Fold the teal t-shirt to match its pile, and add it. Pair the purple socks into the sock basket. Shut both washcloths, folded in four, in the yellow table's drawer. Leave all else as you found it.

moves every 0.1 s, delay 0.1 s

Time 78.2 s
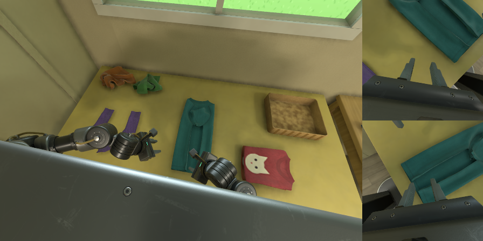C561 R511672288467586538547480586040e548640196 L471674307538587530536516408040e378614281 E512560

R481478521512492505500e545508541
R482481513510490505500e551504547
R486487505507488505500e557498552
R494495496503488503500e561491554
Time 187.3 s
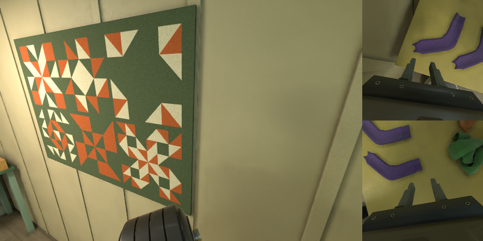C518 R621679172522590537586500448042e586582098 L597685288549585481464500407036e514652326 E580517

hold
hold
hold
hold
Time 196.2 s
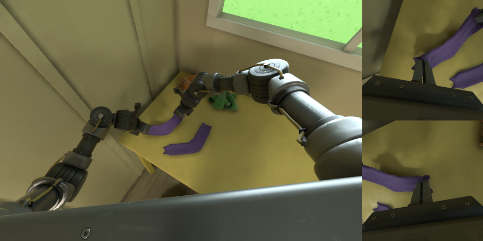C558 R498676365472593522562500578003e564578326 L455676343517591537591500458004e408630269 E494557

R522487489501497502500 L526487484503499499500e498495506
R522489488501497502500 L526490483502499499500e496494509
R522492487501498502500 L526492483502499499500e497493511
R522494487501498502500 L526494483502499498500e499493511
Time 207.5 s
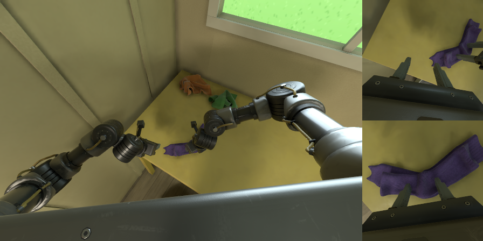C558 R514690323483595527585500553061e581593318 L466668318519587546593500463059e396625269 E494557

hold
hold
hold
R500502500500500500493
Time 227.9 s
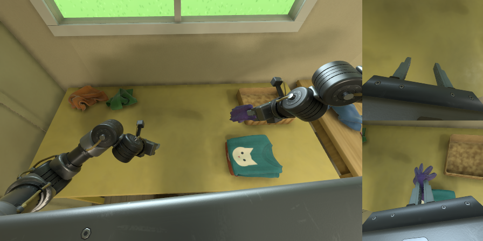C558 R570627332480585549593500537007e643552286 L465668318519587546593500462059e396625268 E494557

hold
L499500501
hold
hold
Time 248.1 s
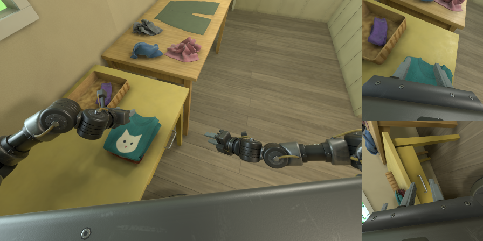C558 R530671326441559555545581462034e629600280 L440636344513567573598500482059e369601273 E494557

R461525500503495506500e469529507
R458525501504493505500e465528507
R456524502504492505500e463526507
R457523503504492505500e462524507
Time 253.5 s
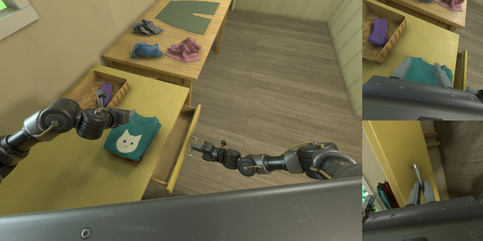C558 R515695325423542548536591479011e609620280 L440636344513567573598500482059e370601273 E494557

R529501490
R528501490
R529501490
R528501491
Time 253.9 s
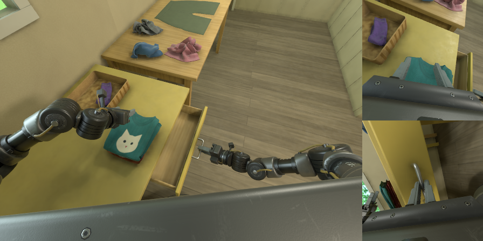C558 R525695322423542548536591479011e615617277 L440636344513567573598500482059e370601273 E494557

R524501492
R519501494
R513501496
hold
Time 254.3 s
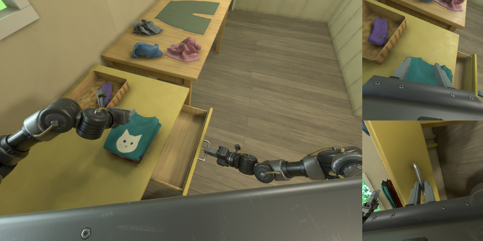C558 R531695319423542548536591479011e620615274 L440636344513567573598500482059e370601273 E494557

hold
hold
R508501498
R511501497
hold
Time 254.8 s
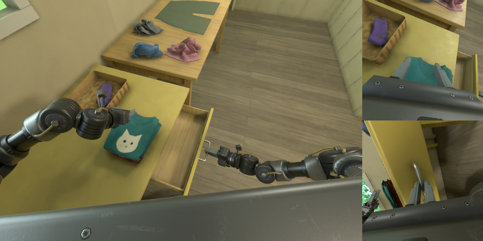C558 R532695319423542548536591479011e621614274 L440636344513567573598500482059e370601273 E494557

R508501498
hold
hold
hold
R508501498
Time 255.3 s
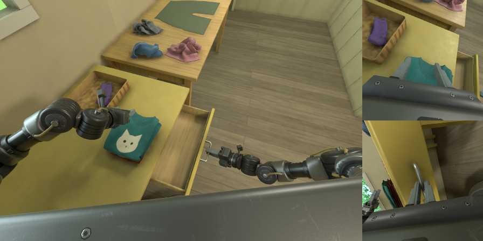C558 R534695318423542548536591479011e621614273 L440636344513567573598500482059e370601273 E494557

R511501497
R516501495
R518501494
R520501494e509493497
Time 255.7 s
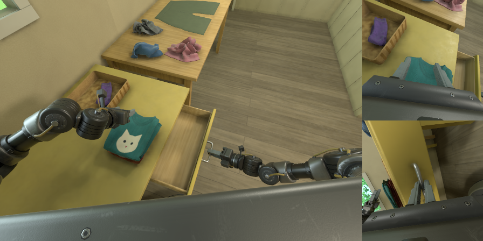C558 R536695317423542548536591479011e623613272 L440636344513567573598500482059e370601273 E494557

R520501494
R520501494
R521501494
R521501494
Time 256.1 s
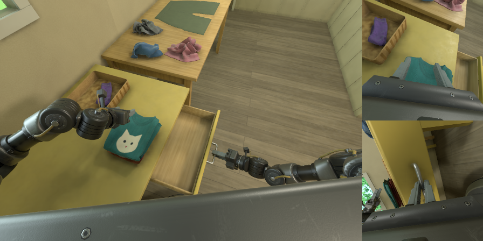C558 R542695315423541548536591479011e625611271 L440636344513567573598500482059e370601273 E494557

R520501494
R518501495
R515501496
hold
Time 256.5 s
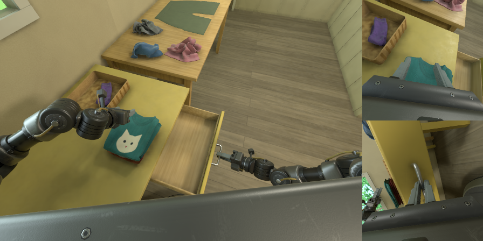C558 R547695313423541548536591479011e628610269 L440636344513567573598500482059e370601273 E494557

R507501499
L501500500
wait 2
R511501497
R517501495
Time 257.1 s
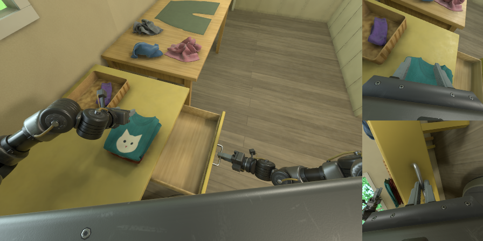C558 R548695313423542548536591479011e629609268 L440636344513567573598500482059e370601273 E494557

R521501494
R520501494
R515501496
hold
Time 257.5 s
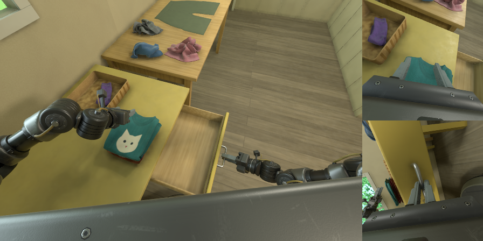C558 R554695311423542548536591479011e631608266 L440636344513567573598500482059e370601273 E494557

hold
hold
R511501498
R517501496
R521501494
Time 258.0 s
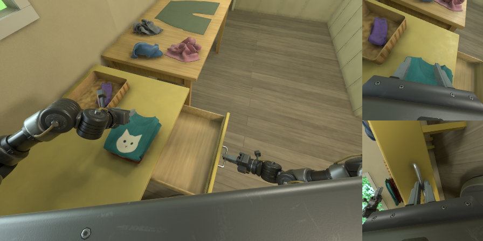C558 R555695310422542548536591479011e632608266 L440636344513567573598500482059e370601273 E494557

R520501494e507494497
R515501496
hold
hold
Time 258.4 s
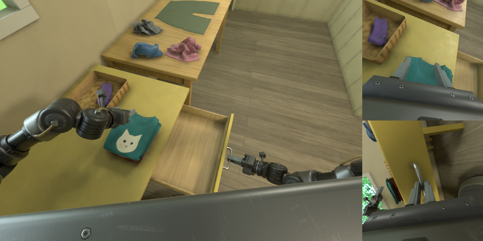C558 R560695309422541548536591479011e633606264 L440636344513567573598500482059e370601273 E494557

hold
R505501500
R504501500499501500510
R503501501
R502501501498502500517
R503500500
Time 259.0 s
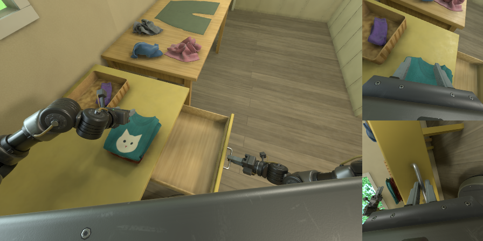C558 R560695309423542548536591479022e633606264 L440636344513567573598500482059e370601273 E494557

R504498497499501500500
R510495494
R514493491
R516490490500500499500
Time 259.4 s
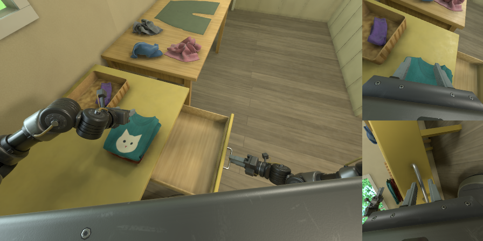C558 R563694307423543548536590477028e635604263 L440636344513567573598500482059e370601273 E494557

R516485490499500498504
R512476494497502496500
R508467496496503494500
R504461497496503494500
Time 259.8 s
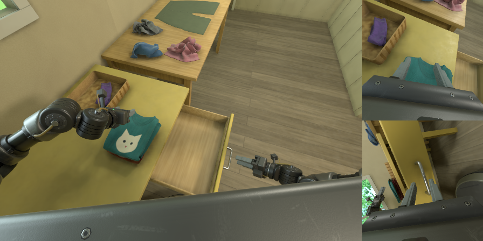C558 R568686304426547549539588474032e641597261 L440636344513567573598500482059e369601273 E494557

R504460498496502494500e519460497
R503460499496502495500e517461496
R502462499497501495500
R501468499500499494503
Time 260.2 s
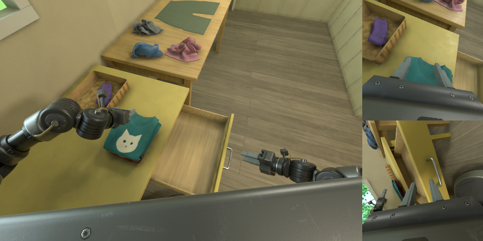C558 R570670303432556548545583468032e649580259 L440636344513567573598500482059e369601273 E494557

R501475500503496492500
R500483501506493492500
R499487502507490491500
R498490502508489491500
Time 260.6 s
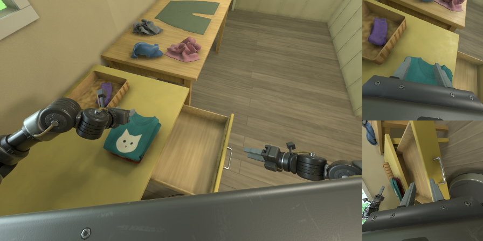C558 R570661303435560547556579475035e653571256 L440636344513567573598500482059e370601273 E494557

R497490504509489491500
R496490504509490491500
R496490505509490491500
R496490505508490491500
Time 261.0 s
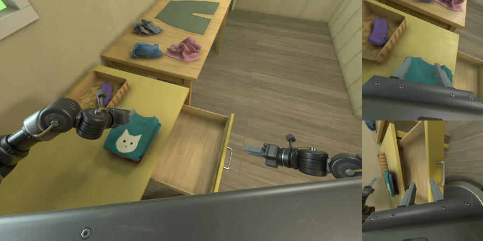C558 R569657304437563545568573493035e653568256 L440636344513567573598500482059e370601273 E494557

R496490506508490491500
R495489508508490491500
R494489508509490491500
R494489508509490491500
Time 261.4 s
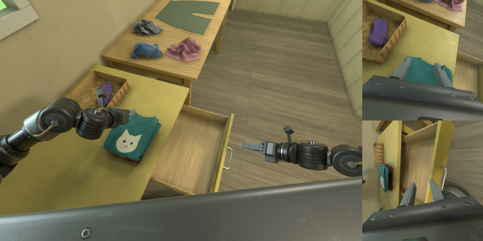C558 R567652307439566543577563512035e653566256 L440636344513567573598500482059e369601273 E494557

R493490509509490491503
R493490510508489491500
R492490510508489491500
R493489510508490491500
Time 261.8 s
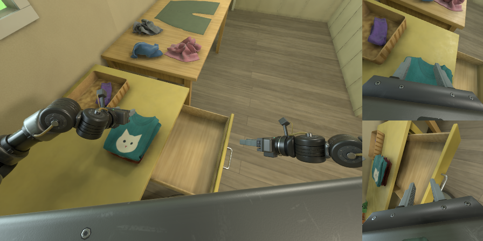C558 R565648311442569543581550530038e653565258 L440636344513567573598500482059e370601273 E494557

R492489510509490491500
R491489511509490491500
R491490512509490490500
R491490513508490490500
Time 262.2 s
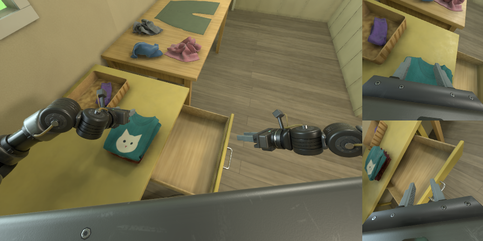C558 R561644315445571543581535547038e652565262 L440636344513567573598500482059e370601273 E494557

R491489513508490491500
R491489513508490491500
R491489513509490491500
R490489513509490491500e493497519
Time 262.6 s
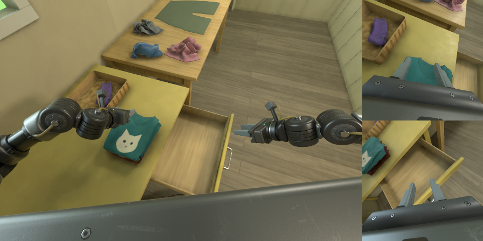C558 R558640321448573544577518562038e650566267 L440636344513567573598500482059e370601273 E494557

R490490512508490491500e492498519
R492491511507492493500e493498515
R494494507505494495500
R497496504503497497500
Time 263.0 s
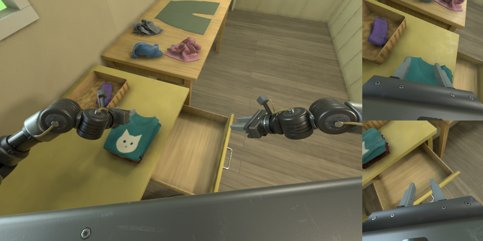C558 R554636325451574545570502572038e647566274 L440636344513567573598500482059e370601273 E494557

hold
R500500500
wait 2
B500500501
B500500507
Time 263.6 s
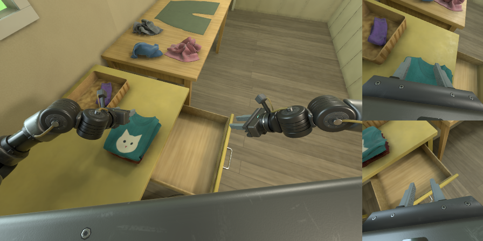C558 R554636326451574546568500573038e647566276 L440636344513567573598500482059e369601273 E494557

B500500516
B500500526
R498500500 L498500500 B500500534
B500500543
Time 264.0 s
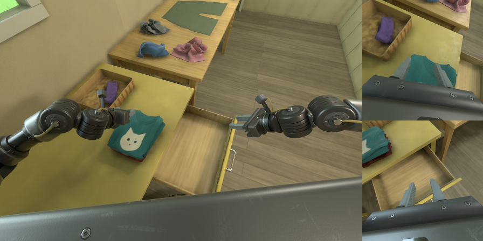C558 R554636326451574546568500573038e647566274 L440636344513567573598500482059e370601274 E494557

L499500499 B500500550
B500500558
L499500499 B500500564
R499499500 B500500570
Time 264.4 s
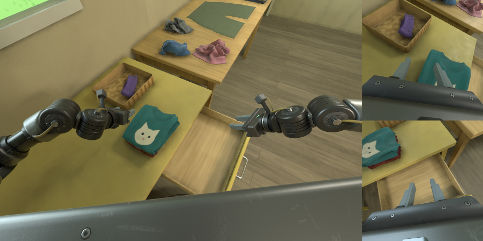C558 R554636326451574546568500573038e648566273 L440636344513567573598500482059e370601275 E494557

B500500575
B500500579
R500500500 B500500584
B500500585
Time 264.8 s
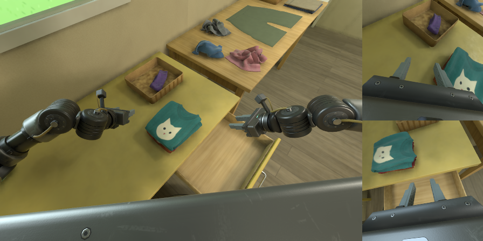C558 R554636326451574546568500573038e648566272 L440636344513567573598500482059e371601276 E494557

R499500500 L499500499 B500500586
B500500587
B500500588
B500500586
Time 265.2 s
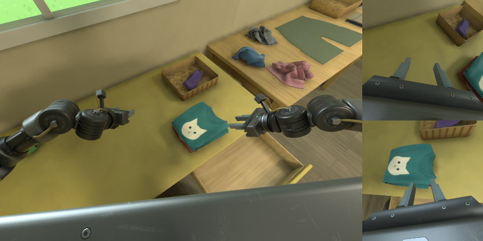C558 R553636326451574546568500573038e648566272 L440636344513567573598500482059e371601276 E494557

B500500584
B500500582
B500500579
B500500574
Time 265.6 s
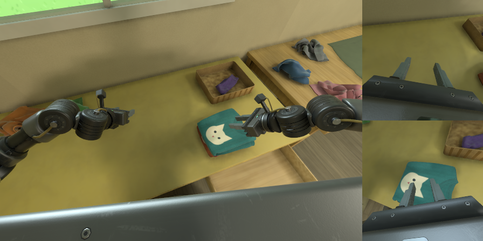C558 R553636326451574546568500573038e648566272 L440636344513567573598500482059e371601276 E494557

L500500500 B500500567
R501500499 B500500561
B500500555
L501499500 B500500547
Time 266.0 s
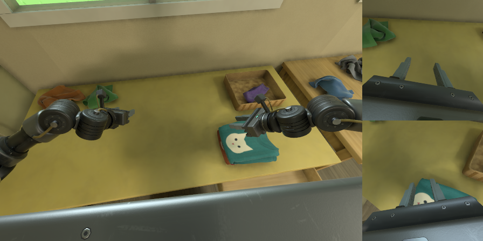C558 R554636326451574546568500573038e648566274 L440636344513567573598500482059e370601274 E494557

B500500539
R501500500 L501500501 B500500531
B500500522
L501500500 B500500513
